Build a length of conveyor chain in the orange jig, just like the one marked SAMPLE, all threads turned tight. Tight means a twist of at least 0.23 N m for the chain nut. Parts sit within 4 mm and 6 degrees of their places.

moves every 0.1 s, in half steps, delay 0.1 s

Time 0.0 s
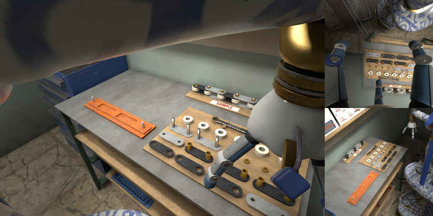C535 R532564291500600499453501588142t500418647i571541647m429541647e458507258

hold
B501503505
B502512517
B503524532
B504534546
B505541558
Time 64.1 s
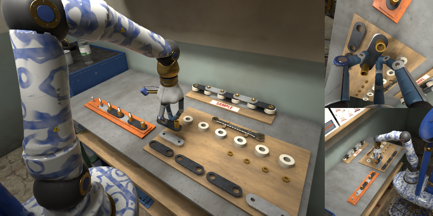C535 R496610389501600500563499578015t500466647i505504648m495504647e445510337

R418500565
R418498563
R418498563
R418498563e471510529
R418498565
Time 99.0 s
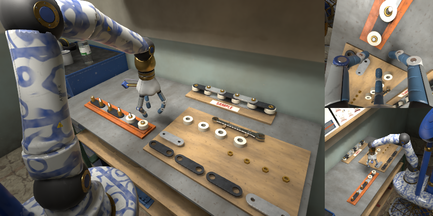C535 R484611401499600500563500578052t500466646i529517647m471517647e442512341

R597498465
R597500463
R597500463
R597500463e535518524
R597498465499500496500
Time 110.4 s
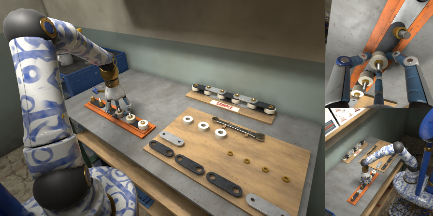C535 R438627424500600500563500578039t500471646i523513646m477513646e426520357

Rt500495500i505503500m495503500
Rt500495500i506503500m493504500
Rt500497500i504503500m495503500
hold
Rt500500501
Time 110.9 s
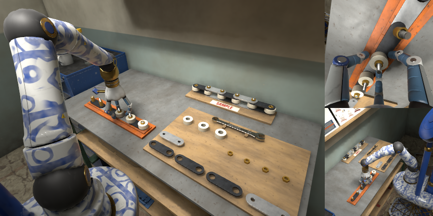C535 R438628424500600500563500578052t500466647i529517646m470517647e426520357

hold
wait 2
R502478500
R506456497
R523442490
R546438482
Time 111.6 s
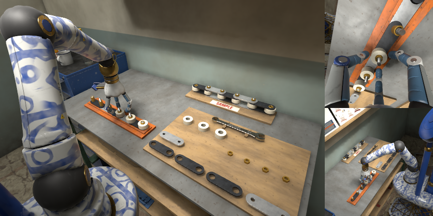C535 R441619423500600500563500578052t500466647i529517646m470517647e427518353

R569450474
R586466467
R595482465
R597492463498500498500
R595498463e522498498
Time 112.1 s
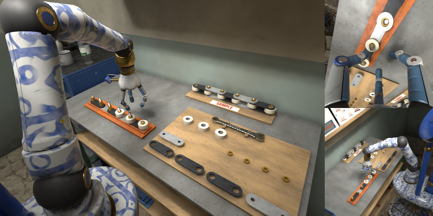C535 R464611415500600500563500578052t500466647i529517646m470517647e436514346

R597500463e523500502
R597500463e527502503
R595498465
R597498465
R597500463
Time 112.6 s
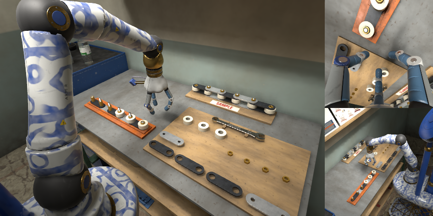C535 R491611406499600500563501578052t500466647i529517646m470517647e444515348

R595500463
R595500463
R597500465
R597502465
R595506463
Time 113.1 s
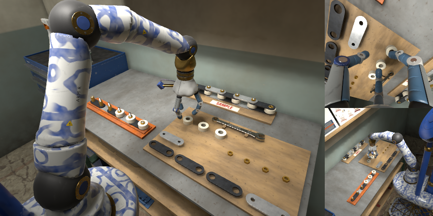C535 R518611396499600499563501578052t500466647i529517646m470517647e456519352

R595512463
R593518466
R590526466e554536517
R574538471499500496500
R553544481
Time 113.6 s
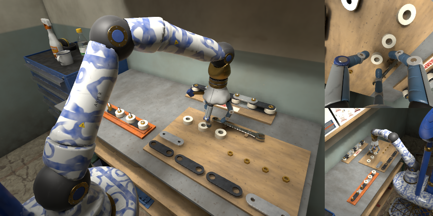C535 R542618387499600499563501578052t500466647i529517646m470517647e472528356

R531540491
R513530496
R502516498
hold
hold
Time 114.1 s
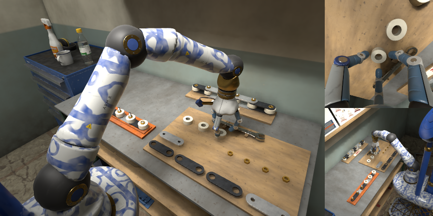C535 R547625386500600499563500578052t500466647i529517646m470517647e476532358

hold
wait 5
R500516500
R500530498
R500530498
R500520500
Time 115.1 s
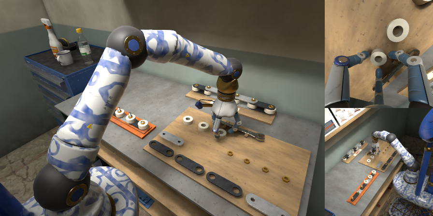C535 R547629385500600499563500578052t500466647i529517646m470517647e477533358

R500510500
R500504500
hold
hold
Rt500506500i496497500m504498500
hold
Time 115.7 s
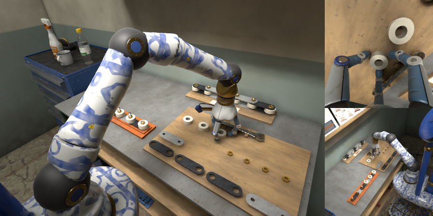C535 R546631385500600499563500578052t500466647i529517646m470517647e477534359

Rt500506500m504498500
Rt500506500i496498500m504498500
Rt500506500i496498500m504498500
Rt500506500i496498500m504498500
Rt500502499i499499499m501499499
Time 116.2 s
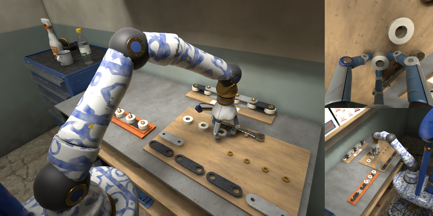C535 R546631385500600499563500578038t500475647i524514647m476514647e477534359

Rt500512495i486491494m514491494
Rt500522488i473484484m527484484
Rt500529484i466480477m534480477
hold
Rt500527485m533481478
hold
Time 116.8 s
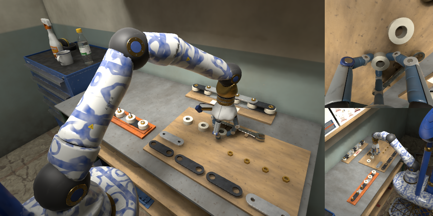C535 R546631385500600499563500578034t500478646i523514646m477513646e477534359

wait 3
R500486500
R498470500
R492450503
R481436507
R460434515
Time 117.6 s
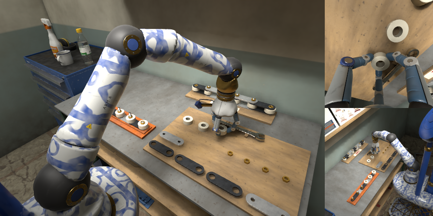C535 R546625386500600500563500578034t500478646i522514646m477513646e475531357

R437440525i467479477m534482478
R420458532500500502500
R411476538
R408490540e442476494
R406496541e444480495
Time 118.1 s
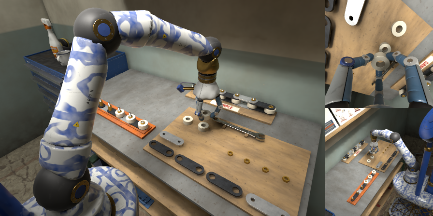C535 R526611394501600500563500578034t500478646i523513646m478514645e458520353

R407498538
R407500538
R405502539
R406500541
R407500538
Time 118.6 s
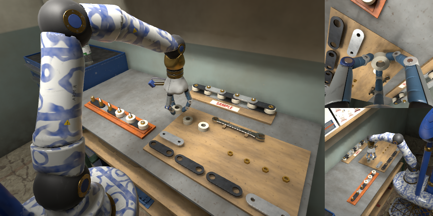C535 R499611404501600500563500578034t500478646i523513646m478514645e446516350

R407500538
R407500538500500502500
R408500540
R408498540
R408498540e465504508
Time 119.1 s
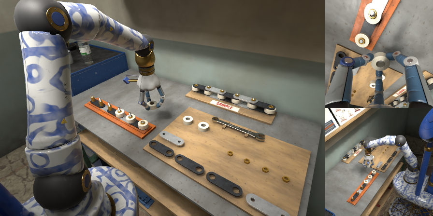C535 R473611415501600500563500578034t500478646i523513646m478514645e437515349

R405500539
R405500539
R407500538
R407500538t500526486i466481477m533482479
R408500540
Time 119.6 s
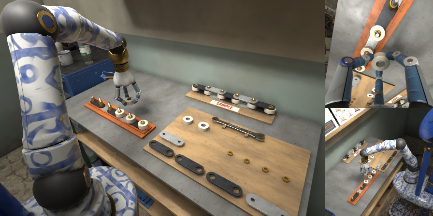C535 R447611425501600499563500578034t500478646i523513646m478514645e428517353

R409502538
R419504534
R432508528
R454514518
R475514510
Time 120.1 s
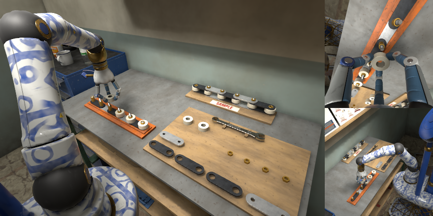C535 R425612434501600499563500578034t500478646i523514646m478514646e421522358

R491508506
hold
hold
hold
hold
hold
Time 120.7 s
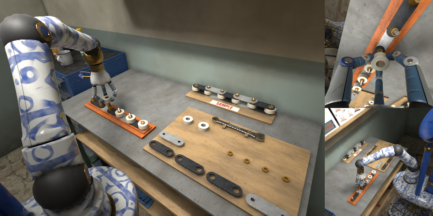C535 R423614435500600500563500578034t500478646i523514646m478514646e420523359

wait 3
R502512498
R504524497502500500500e492506503
R502530500e491508506
R500526500
R500518500
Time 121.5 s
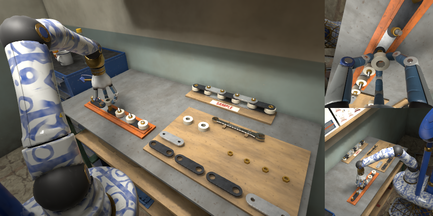C535 R423619435500600500563499578034t500478646i523514646m478514646e419524360

R500510500
R500506500
R500504500
hold
Ri465481476m534483478
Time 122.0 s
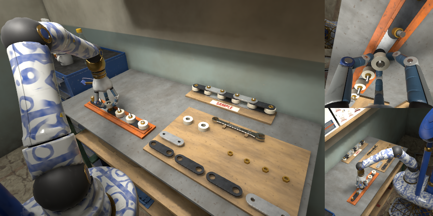C535 R423622435500600500563499578034t500478646i523514646m478514646e419525361

R502500498
hold
R500500500
R500506502
R500514500
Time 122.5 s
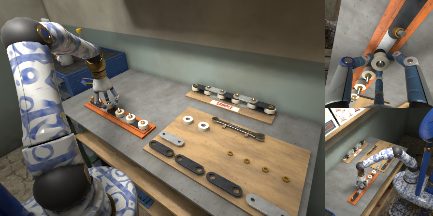C535 R423623435500600500563499578034t500478646i523514646m478514645e419525361

R500520500
R500522500
R500518500
R500512500
hold
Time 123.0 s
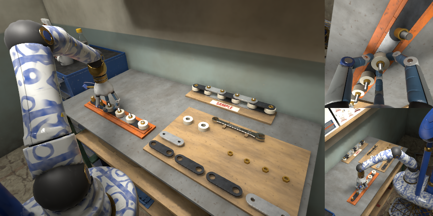C535 R423628435500600500563499578034t500478646i523514646m478514645e419526363

hold
Rt500519491i472485484m527487486
Rt500507497i490494496m510495496
Rt500499500i500500501m500500501
Rt500499500i501500500m499500500
Rt500498500i501501500m499501500
Ri501501499m499501499
Rt500493500i504503500m495503500
Rt500491500i506503500m493503500
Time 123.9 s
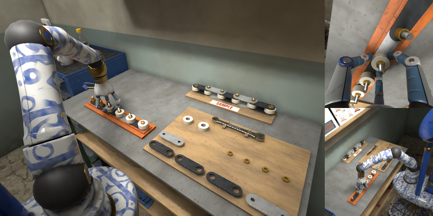C535 R423628435500600500563499578042t500474646i526516646m475516646e419526363

Ri505502500m495502500
Ri501500500m498500500
hold
hold
R502480500m501500501
R506456497
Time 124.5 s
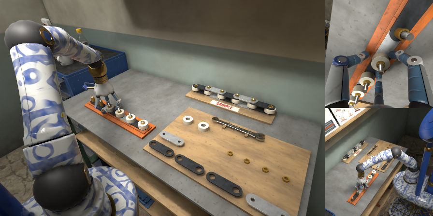C535 R423627435500600500563500578052t500466646i529517646m470517646e419526362

R523440490
R544436482
R569448476
R586466469
R595482465
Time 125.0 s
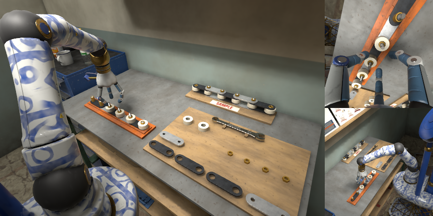C535 R435613431500600501563499578052t500466646i529517646m471517647e426519354

R597492465
R597498465
R597500465
R597500463e526496498
R597498465
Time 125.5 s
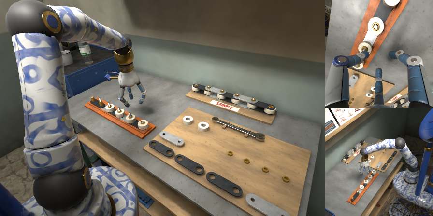C535 R462611422500600501563499578052t500466646i529517646m471517647e435516351

R597498465
R597500465
R595500463
R595500465
R597500465
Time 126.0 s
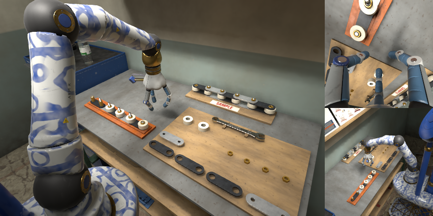C535 R489611412500600501563500578052t500466646i529517646m471517647e445517352

R597502465
R597506465
R595512465498500498500
R593518466
R590526466e546528520
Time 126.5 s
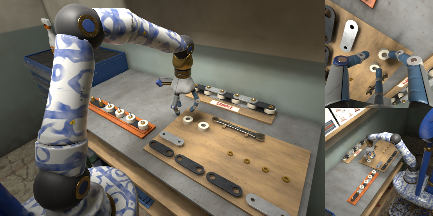C535 R516613403499600500563501578052t500466646i529517646m471517647e458522356

R574536473
R555544480
R531540489
R511530496
R502514500
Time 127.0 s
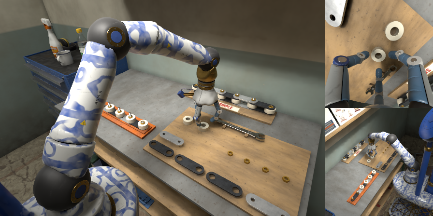C535 R532623397499600500563501578052t500466646i529517646m471517647e467529360

R500504500
hold
hold
hold
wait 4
R500514498
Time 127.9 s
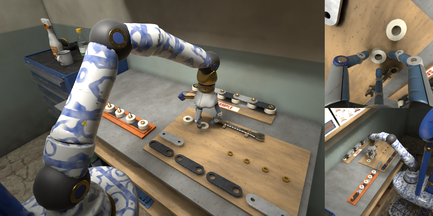C535 R532625397500600500563500578052t500466646i529517646m471517647e467529360

R500530498
R500530500
R500520500
R500510498
hold
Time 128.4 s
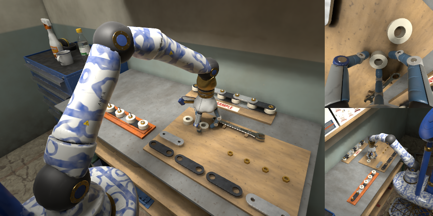C535 R532631397500600500563500578052t500466646i529517646m471517647e468531362

hold
hold
Rt500504501i497498501m505497500
hold
Rt500504500i496498500
Rt500506500i495497500m505497500
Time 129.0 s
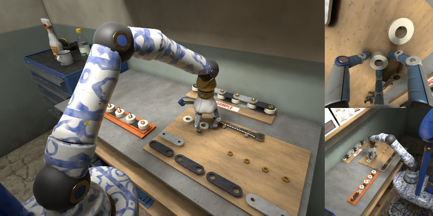C535 R531631397500600500563500578045t500470647i527516647m475515647e468530362

Rt500506500i495497500m505497500
Rt500505500i495497500m505497500
Rt500505498i493496497m507496497
Rt500516493i480488489m520488489
Rt500526486i468482479m532481478
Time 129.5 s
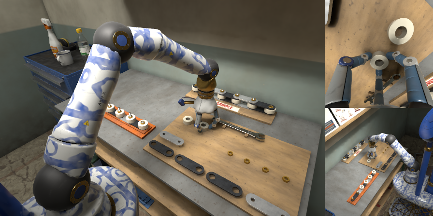C535 R531631397500600500563500578037t500474647i523514647m478513647e468530362

Rt500529484i466480476m534480475
Rt500528485i466481477m534481476
Rt500527486
Ri467480477
hold
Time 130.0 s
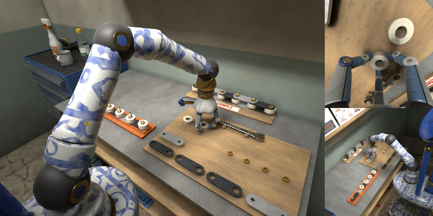C535 R531631397500600500563500578034t500476646i522514646m479512646e468530362

hold
hold
R500484500
R498466500
R490446504
R477432510
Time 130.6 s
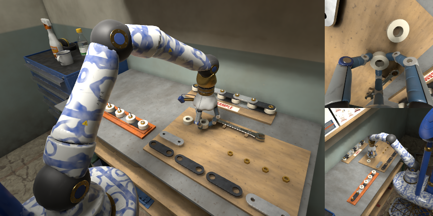C535 R531624398500600500563500578034t500476646i522514646m479512646e466528359

R451432521i467479477m534483477
R426444531
R409464538
R404482541
R402494541e448486495
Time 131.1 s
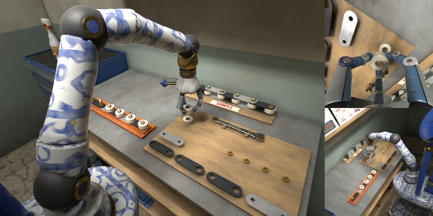C535 R510611406501600500563500578034t500476646i522513646m479512646e453520354

R400498544e451490498
R400500544e457492497
R402500541500500502500e461494497
R402500541
R400500544
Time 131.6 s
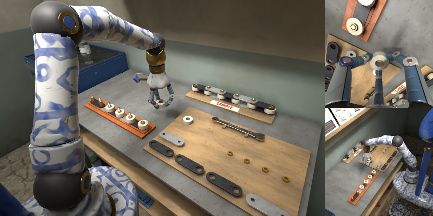C535 R483611417501600500563500578034t500476646i522513646m479512646e441518354

R400500544
R400500542
R402500541
R402500541
R402500543
